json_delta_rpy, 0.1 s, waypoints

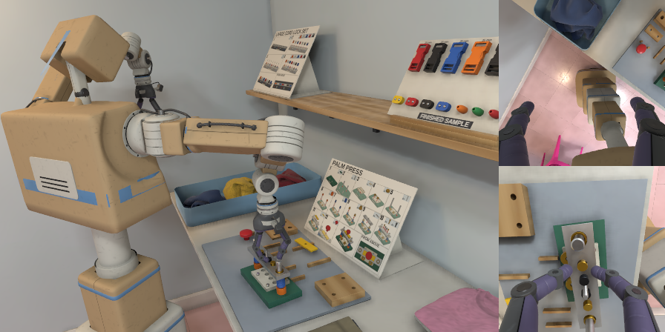R 223 -431 891, 0 0 -100, -74 67 0, 24, tips 0 -21 146, 0 20 146. L 377 159 1237, 0 0 -100, 0 -100 0, 126, tips 0 75 146, 0 -74 147. Base. Camera -624 -977 1497, 78 55 -30, 54 -83 -10

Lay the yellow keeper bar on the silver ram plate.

{"right": {"position": {"x": -0.4, "y": -0.3, "z": 2.7}, "rotation": {"roll": 0.0, "pitch": 0.1, "yaw": 0.1}, "thumb": {"thumb_x": 0.0, "thumb_y": -0.3, "thumb_z": 0.0}, "index": {"index_x": 0.0, "index_y": -0.7, "index_z": -0.1}}, "left": {"position": {"x": -0.2, "y": 0.6, "z": 0.1}, "rotation": {"roll": -0.1, "pitch": -0.1, "yaw": 0.0}}, "base": {"forward": -0.5, "left": -0.6, "turn_left": 0.0}}
